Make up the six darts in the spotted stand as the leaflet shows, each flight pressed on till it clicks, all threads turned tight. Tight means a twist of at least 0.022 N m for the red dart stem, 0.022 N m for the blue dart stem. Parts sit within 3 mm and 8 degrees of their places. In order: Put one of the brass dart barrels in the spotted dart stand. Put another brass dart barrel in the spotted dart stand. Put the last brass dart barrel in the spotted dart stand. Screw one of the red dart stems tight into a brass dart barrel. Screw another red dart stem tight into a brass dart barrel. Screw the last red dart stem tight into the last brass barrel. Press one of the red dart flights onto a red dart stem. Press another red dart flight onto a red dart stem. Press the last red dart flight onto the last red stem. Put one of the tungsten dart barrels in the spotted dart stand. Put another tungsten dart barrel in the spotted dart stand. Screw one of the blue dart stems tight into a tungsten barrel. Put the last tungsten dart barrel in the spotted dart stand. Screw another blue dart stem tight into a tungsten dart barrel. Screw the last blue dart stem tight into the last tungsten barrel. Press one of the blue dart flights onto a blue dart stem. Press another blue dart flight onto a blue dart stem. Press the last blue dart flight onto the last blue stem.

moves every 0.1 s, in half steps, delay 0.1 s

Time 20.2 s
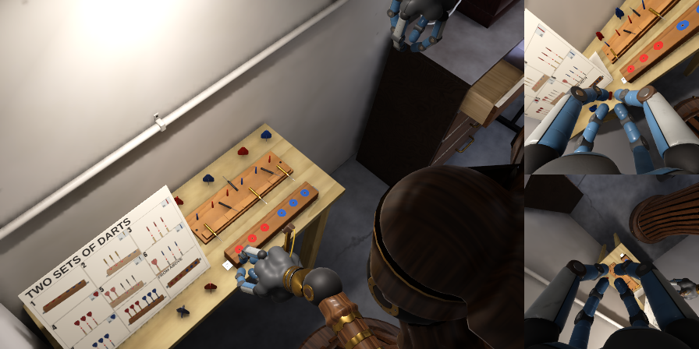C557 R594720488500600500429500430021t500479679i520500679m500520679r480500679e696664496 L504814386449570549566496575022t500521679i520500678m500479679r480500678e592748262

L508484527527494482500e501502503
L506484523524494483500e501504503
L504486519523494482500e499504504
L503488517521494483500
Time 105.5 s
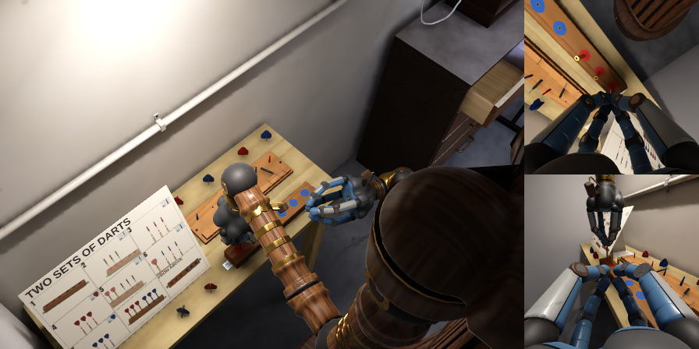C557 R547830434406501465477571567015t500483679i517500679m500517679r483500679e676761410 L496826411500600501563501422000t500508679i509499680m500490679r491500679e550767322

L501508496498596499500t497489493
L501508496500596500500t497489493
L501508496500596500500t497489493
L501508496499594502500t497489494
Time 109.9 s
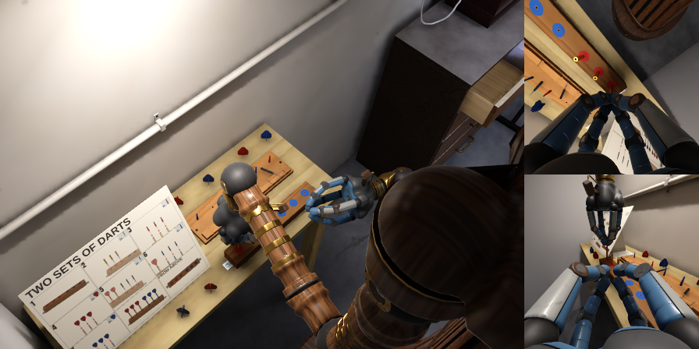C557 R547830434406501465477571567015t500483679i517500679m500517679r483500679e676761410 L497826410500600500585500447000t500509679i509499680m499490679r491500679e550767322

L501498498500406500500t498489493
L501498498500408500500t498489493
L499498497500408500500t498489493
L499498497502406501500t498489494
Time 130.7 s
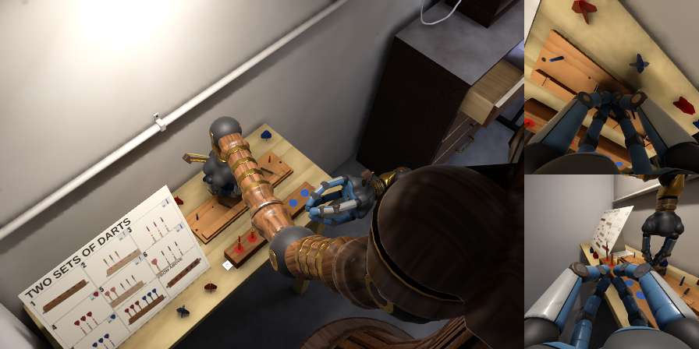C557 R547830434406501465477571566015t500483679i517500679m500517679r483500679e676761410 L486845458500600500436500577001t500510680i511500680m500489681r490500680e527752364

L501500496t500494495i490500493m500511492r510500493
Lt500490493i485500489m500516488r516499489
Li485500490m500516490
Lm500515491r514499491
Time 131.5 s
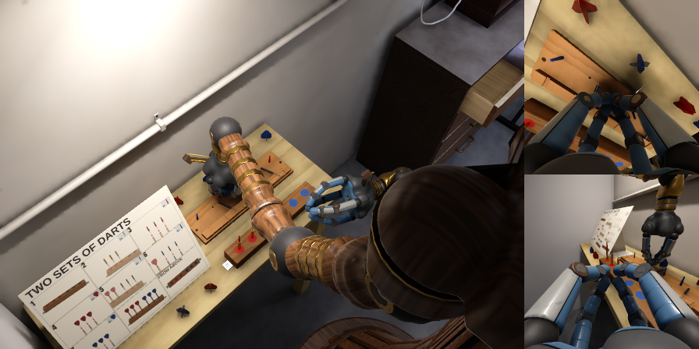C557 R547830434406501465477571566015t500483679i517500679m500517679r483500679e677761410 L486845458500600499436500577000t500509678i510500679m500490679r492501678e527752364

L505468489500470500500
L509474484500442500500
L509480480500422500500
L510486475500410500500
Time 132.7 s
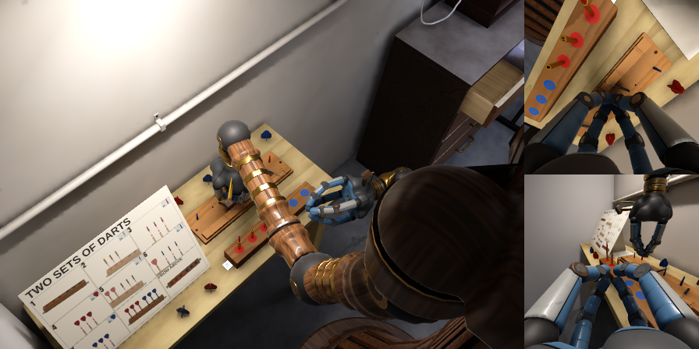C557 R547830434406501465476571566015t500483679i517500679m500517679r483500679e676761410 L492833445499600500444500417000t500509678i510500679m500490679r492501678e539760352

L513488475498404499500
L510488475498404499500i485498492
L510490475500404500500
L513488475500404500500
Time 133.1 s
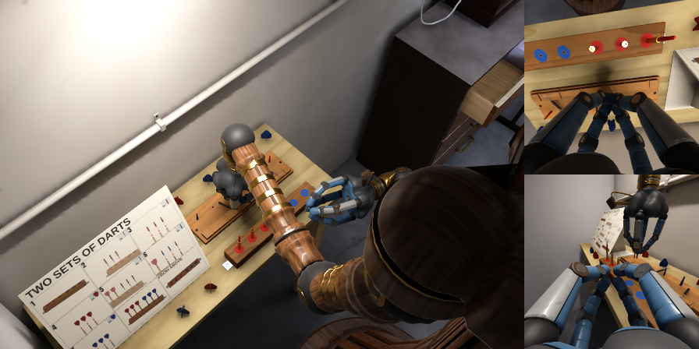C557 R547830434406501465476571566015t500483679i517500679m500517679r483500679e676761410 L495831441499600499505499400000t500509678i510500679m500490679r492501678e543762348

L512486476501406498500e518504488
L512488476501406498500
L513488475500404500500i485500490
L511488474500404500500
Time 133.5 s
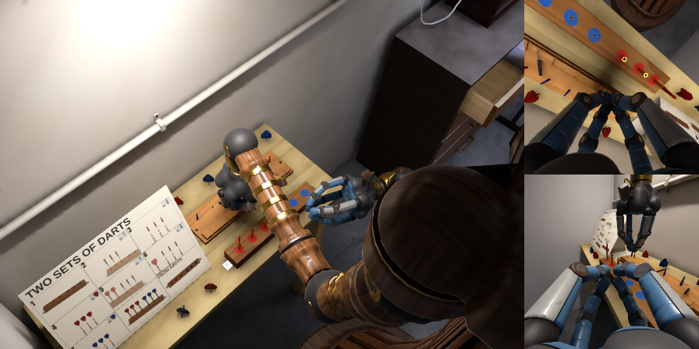C557 R547830434406501465476571566015t500483679i517500679m500517679r483500679e676761410 L497828436500600500571500429000t500509678i510500679m500490679r492501678e546763343

L510490475500408500500
L512488476500408500500
L512488476500408500500
L512488476500410500500
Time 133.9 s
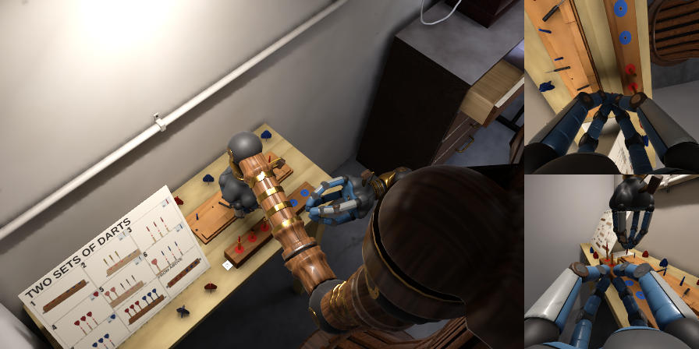C557 R547830434406501465476571566015t500483679i517500679m500517679r483500679e676761410 L500826431500600500600500502000t500509678i510500678m500490679r492501678e548765339

L512488476501410498500
L510490475501408498500
L510490475500408500500
L512488476500408500500
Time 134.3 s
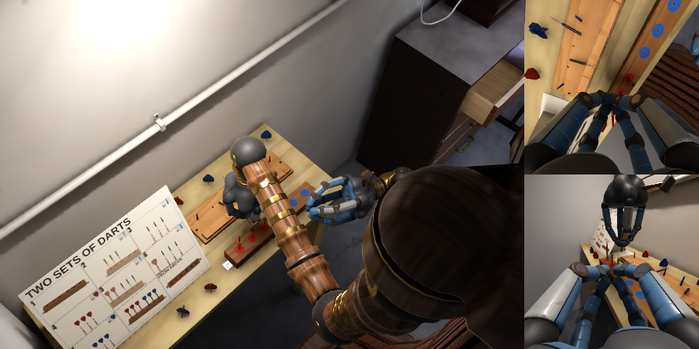C557 R547830434406501465476571566015t500483679i517500679m500517679r483500679e676761410 L502824426500600500581500559000t500509678i510500678m500490679r492501678e549766334

L512488476500408500500
L512488476500410500500
L512490476501414498500
L509492480501424498500
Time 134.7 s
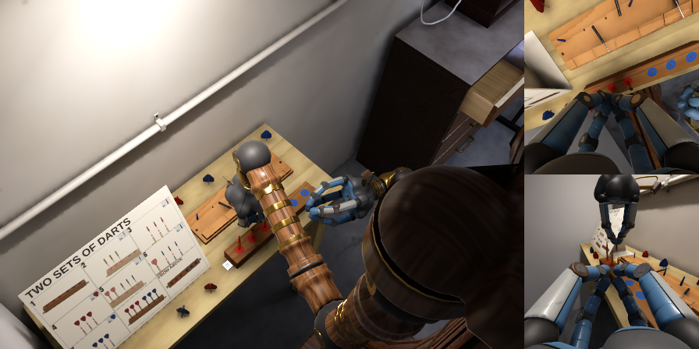C557 R547830434406501465476571566015t500483679i517500679m500517679r483500679e676761410 L504821422500600500525500597000t500509678i510500678m500490679r492501678e550766328

L506496485500438500500
L502504490498462499500
L503512492498486499500
L501510496
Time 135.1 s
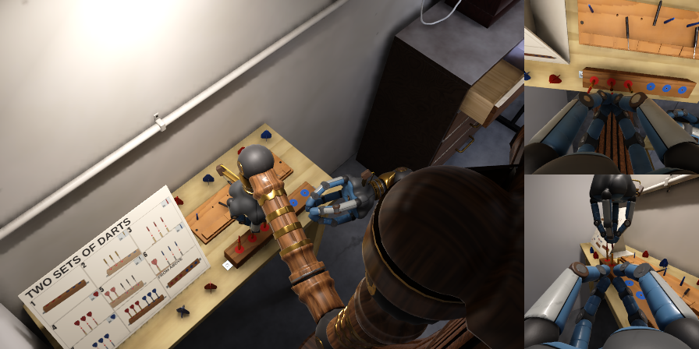C557 R547830434406501465477571567015t500483679i517500679m500517679r483500679e676761410 L505821419500600500486500599000t500509678i510500678m500490679r492501678e550767326

hold
hold
Li485498491m501516490r513499492
hold
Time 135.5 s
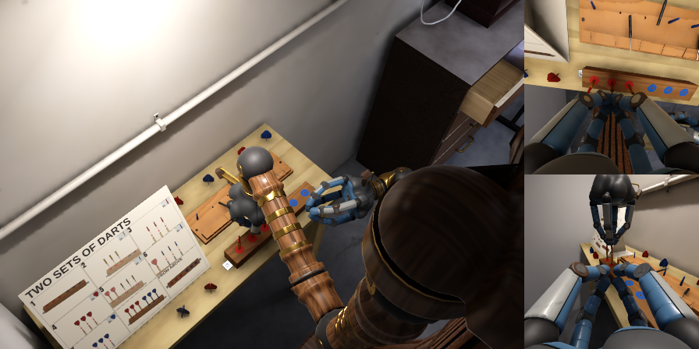C557 R547830434406501465477571567015t500483679i517500679m500517679r483500679e676761410 L505822419500600500486500599000t500509678i510500678m500490679r492501678e550767326

hold
L501504498
L501510498502500501500
L499510497
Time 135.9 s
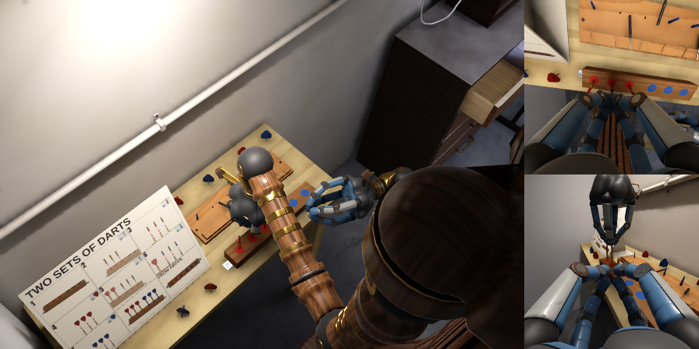C557 R547830434406501465477571567015t500483679i517500679m500517679r483500679e676761410 L505823419500600500486500599000t500509678i510500678m500490679r492501678e550767326

L499506497
L499506497
L499506497
L501504498
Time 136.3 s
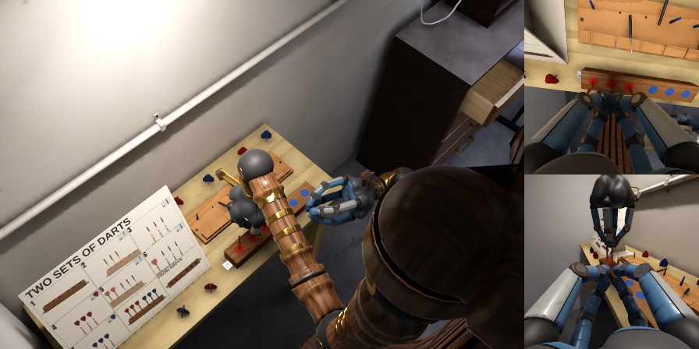C557 R547830434406501465477571567015t500483679i517500679m500517679r483500679e676761410 L505825419500600500486500599000t500509678i510500678m500490679r492501678e550767326

L503502499
hold
hold
L499500497
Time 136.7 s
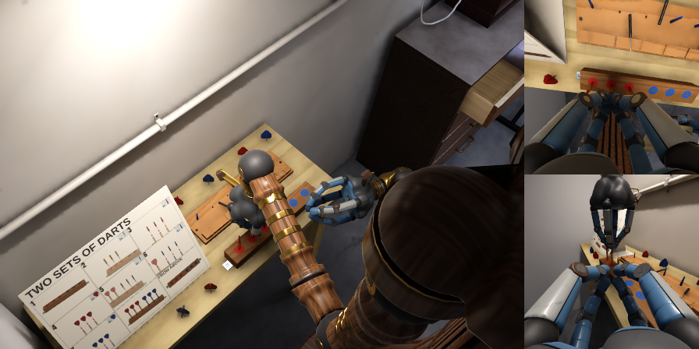C557 R547830434406501465477571567015t500483679i517500679m500517679r483500679e676761410 L506825419500600500486500599000t500509678i510500678m500491679r492501678e550767326

hold
Li486500492
L499504497
L499508497500506500500
L501508496500540500500
L501506496500576500500
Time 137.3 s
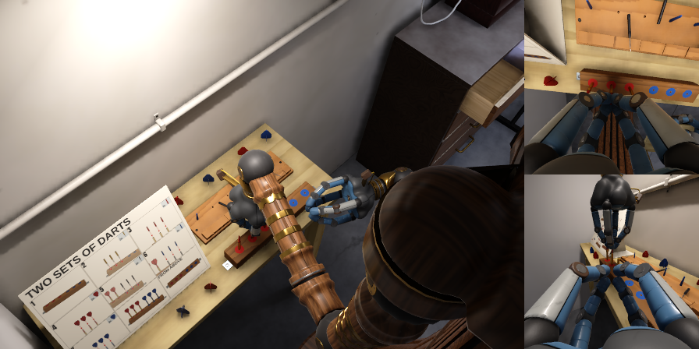C557 R547830434406501465477571567015t500483679i517500679m500517679r483500679e676761410 L505826419500600501507500600000t500509678i510500679m500491678r492501678e550767326

L501506496500592500500
L501508498500594500500
L502506497500596500500
L501506496500596500500
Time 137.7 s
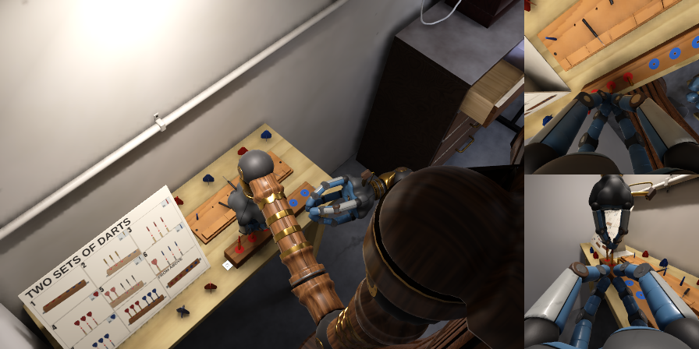C557 R547830434406501465477571567015t500483679i517500679m500517679r483500679e676761410 L506826420500600501564500577000t500509678i510500679m500491678r492501678e550767326

L501508496500596500500
L501506496498596499500i485499491m502515491
L501506496498596499500
L501508496500596500500
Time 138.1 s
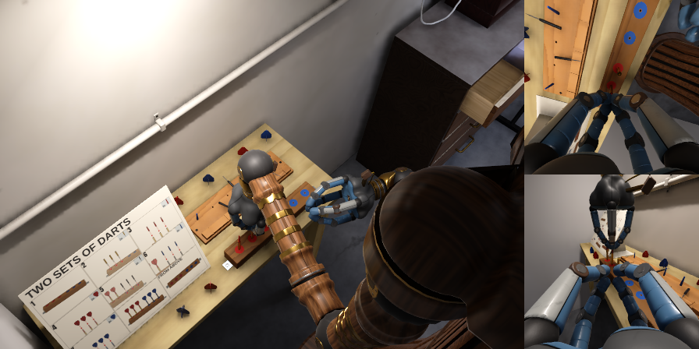C557 R547830434406501465477571567015t500483679i517500679m500517679r483500679e676761410 L505826420500600500599500515000t500509678i510500679m500491678r492501678e550767326

L501506496500596500500
L501506496500594500500
L501506496500594500500
L501506496498596499500
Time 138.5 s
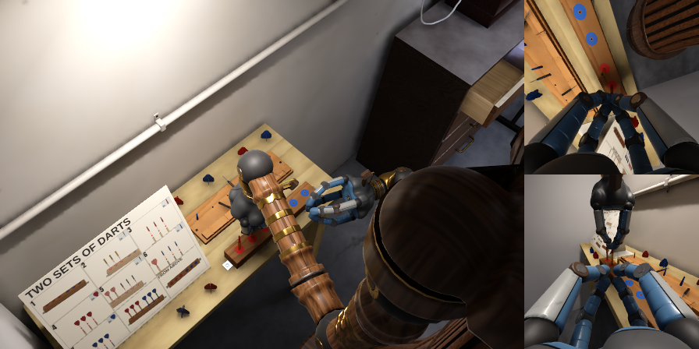C557 R547830434406501465477571567015t500483679i517500679m500517679r483500679e676761410 L505826420500600501584500446000t500509678i510500679m500491679r492501678e550767326

L502506497497596501500
L502506497499596502500
L501506496500596500500
L501506496500596500500
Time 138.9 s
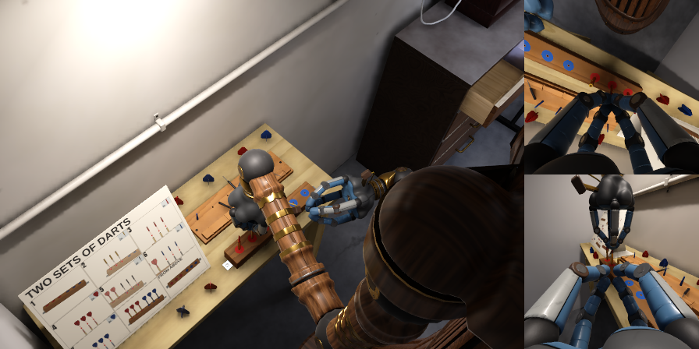C557 R547830434406501465477571566015t500483679i517500679m500517679r483500679e676761410 L505826420500600500527500404000t500509678i510500679m500491679r492501678e550767326

L501506496500596500500
L501506496500596500500
L501508496499596502500
L501506496499594502500
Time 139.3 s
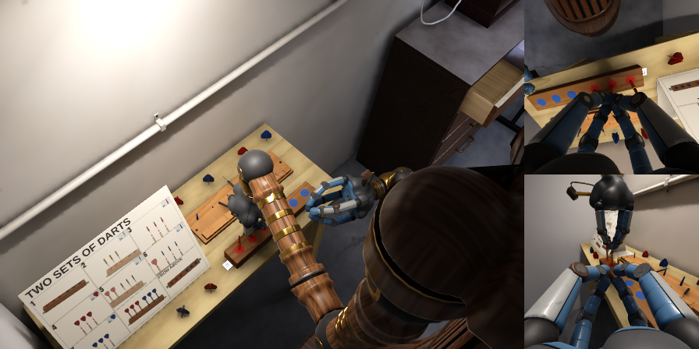C557 R547830434406501465477571567015t500483679i517500679m500517679r483500679e676761410 L505826420500600500456500410000t500509678i510500678m500491678r492501678e550767326

L501506496498594499500
L501506496498596499500
L501506496500596500500
L501506496502596501500
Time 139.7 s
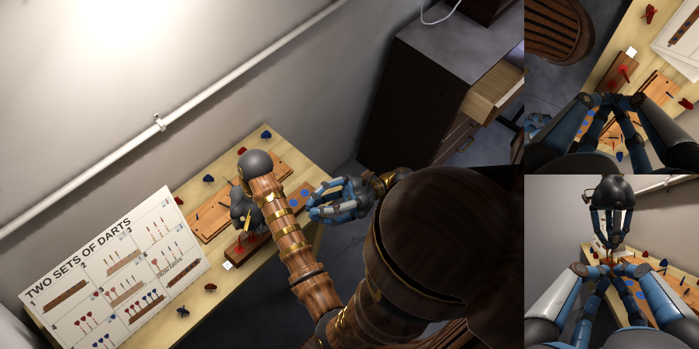C557 R547830434406501465477571566015t500483679i517500679m500517679r483500679e676761410 L505826420500600500408500461000t500509678i510500679m500491679r492501678e550767326

L502506494499596502500
L502506494499596502500
L502506497500596500500
L502506497500596500500t500490494i485500491m503515491
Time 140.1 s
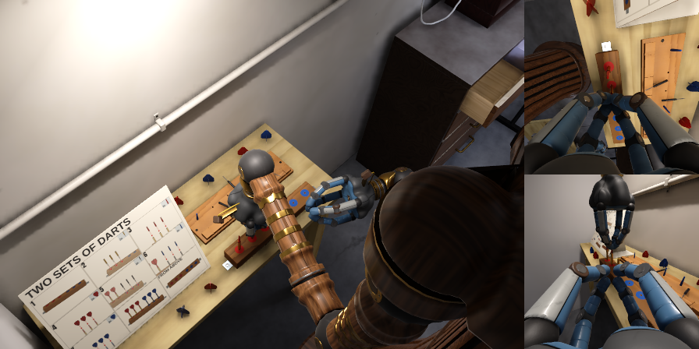C557 R547830434406501465477571567015t500483679i517500679m500517679r483500679e676761410 L506826419500600500405500532000t500509678i510500679m500491678r492501678e550767326

L501506496500596500500
L501506496500592500500
L501506496500562500500
L501506496500524500500
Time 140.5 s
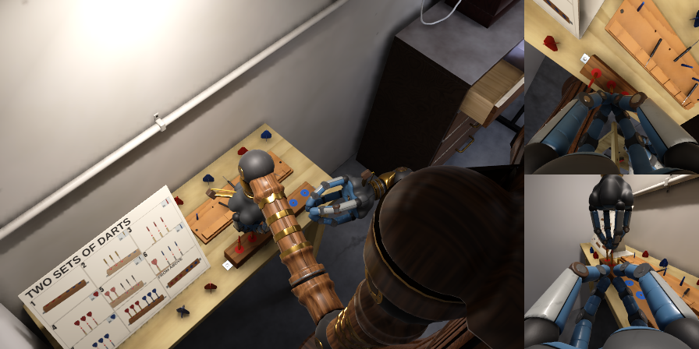C557 R547830434406501465477571567015t500483679i517500679m500517679r483500679e676761410 L506826420500600500442500581000t500509678i510500679m500491679r492501678e550767326

hold
hold
L501500496
L501494496500494500500
L499494497500462500500
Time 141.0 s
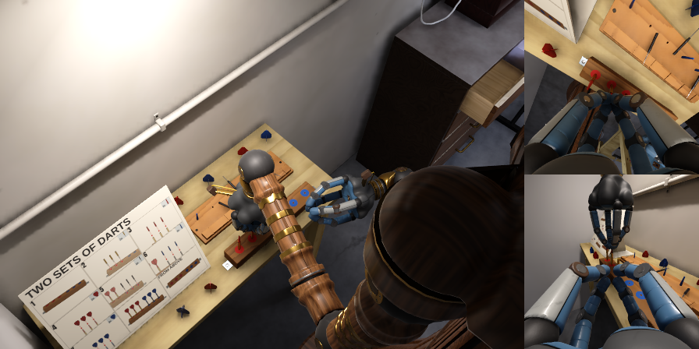C557 R547830434406501465477571566015t500483679i517500679m500517679r483500679e676761410 L506826419500600500442500581000t500509678i510500679m500491679r492501678e550767326

L501496498500426500500
L501498498500410500500
L501498498502406501500
L499498497502406501500
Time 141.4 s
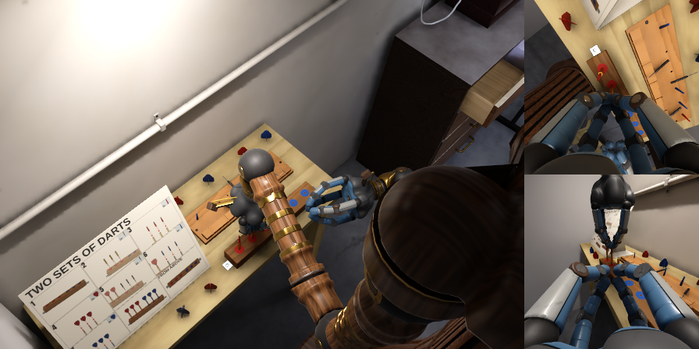C557 R547830434406501465477571567015t500483679i517500679m500517679r483500679e676761410 L506825419499600500405499531000t500509678i510500679m500491679r492501678e550767326

L499500497501408498500
L499500497501408498500
L501498498500408500500
L501498498500408500500
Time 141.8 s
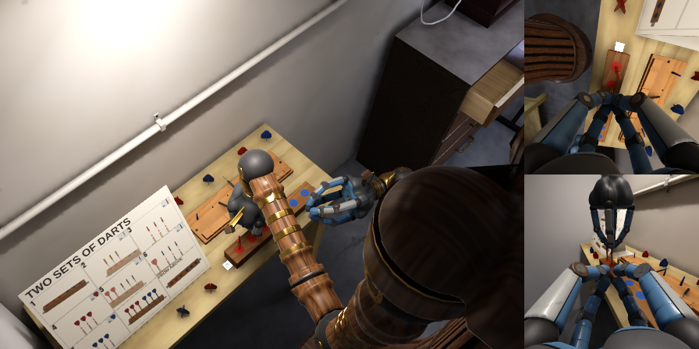C557 R547830434406501465477571567015t500483679i517500679m500517679r483500679e676761410 L505825419500600500408500462000t500509678i510500679m500491679r492501678e550767326

L501500498500406500500
L501500496500406500500
L499498497500408500500
L499498497500408500500
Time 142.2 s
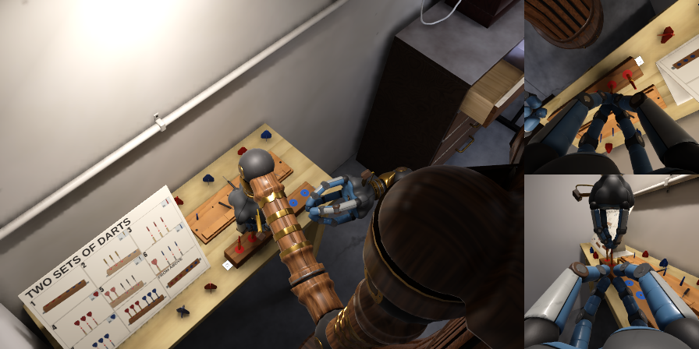C557 R547830434406501465477571567015t500483679i517500679m500517679r483500679e676761410 L506825419500600499455499411000t500509678i510500679m500491679r492501678e550767326

L499498497500408500500
L499500497501406498500
L501500498501406498500
L502498497500408500500
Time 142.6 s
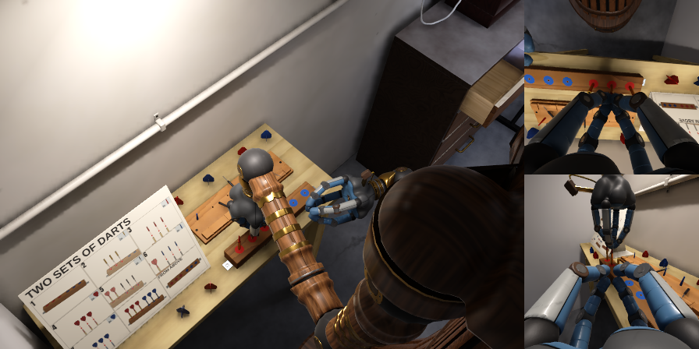C557 R547830434406501465477571567015t500483679i517500679m500517679r483500679e676761410 L506825419500600500525499403000t500509678i510500679m500491679r492501678e550767326

L501498496500408500500
L499500497500406500500
L499500497500406500500
L501498498500408500500
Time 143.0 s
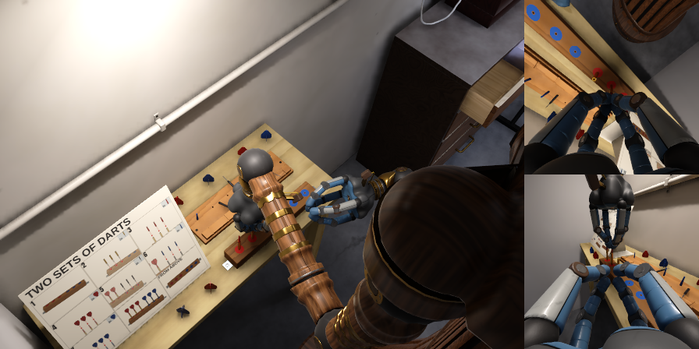C557 R547830434406501465477571567015t500483679i517500679m500517679r483500679e676761410 L506825419500600499582499443000t500509678i510500679m500491679r492501678e550767326

L499498497502408501500
L499498497502408501500m503515491r512499493
L502498497501406498500
L502498497501406498500
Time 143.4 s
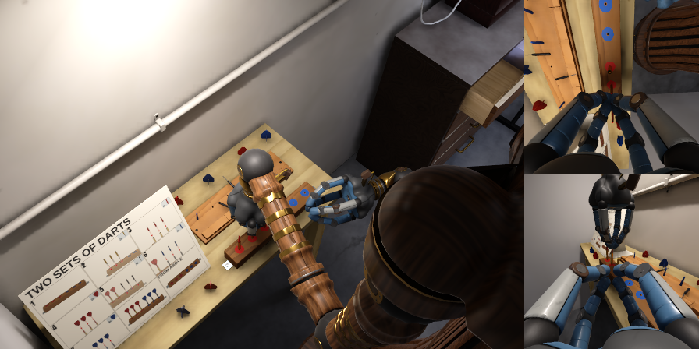C557 R547830434406501465477571567015t500483679i517500679m500517679r483500679e676761410 L506825419501600500599499511000t500509678i510500679m500491679r492501678e550767326

L499500497500408500500
L499500497500408500500
L501498498500406500500
L501498498502406501500
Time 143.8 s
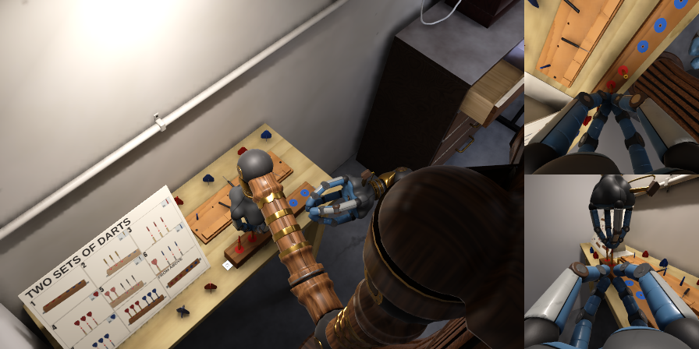C557 R547830434406501465477571567015t500483679i517500679m500517679r483500679e676761410 L506825419501600500568500574000t500509678i510500679m500491679r492501678e550767326

L499498497502408501500
L501498496500408500500
L501500496500406500500
L501504498500428500500
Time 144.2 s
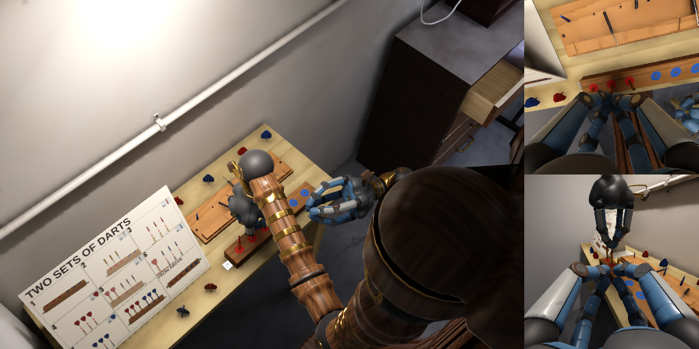C557 R547830434406501465477571567015t500483679i517500679m500517679r483500679e676761410 L506825419500600500503500600000t500509678i510500679m500491679r492501678e550767325

L501508498500466500500
L499508497500514500500
L501508496500560500500
L501506496500586500500
